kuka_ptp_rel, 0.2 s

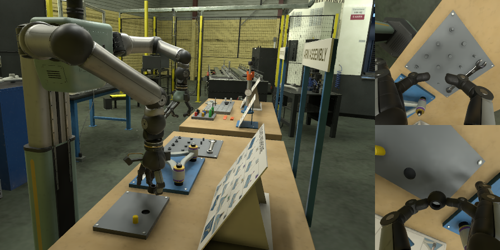R joints 92 38 -123 101 -58 -4 16, 493 -228 42, 0 0 -100, -71 71 0, 29, tips 0 -25 129, 23 81 144, 0 22 129, -23 87 142. L joints 109 81 -121 123 -79 -4 -5, 372 413 149, -1 0 -100, 72 70 -1, 27, tips 0 23 129, 23 -101 131, 0 -21 130, -23 -102 129. Torso joints 853. Base. Camera 857 -1073 499, -28 93 -24, 96 29 3

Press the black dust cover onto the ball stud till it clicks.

R: PTP_REL {A1 2.87, A2 -1.38, A3 1.93, A4 4.38, A5 -3.29, A6 0.89, A7 5.50}
R: GRIP(13.5)
R: SET_thumb({thumb_x 0.0, thumb_y -2.4, thumb_z 0.9})
R: SET_index({index_x 0.0, index_y -1.0, index_z 0.2})
R: SET_middle({middle_x 0.0, middle_y 3.6, middle_z 2.9})
R: SET_ring({ring_x 0.0, ring_y 1.9, ring_z -1.7})
L: PTP_REL {A1 -2.00, A2 -0.01, A3 1.80, A4 -0.27, A5 0.01, A6 -0.27, A7 -0.17}
L: GRIP(26.6)
SET_torso({t1 1.8})
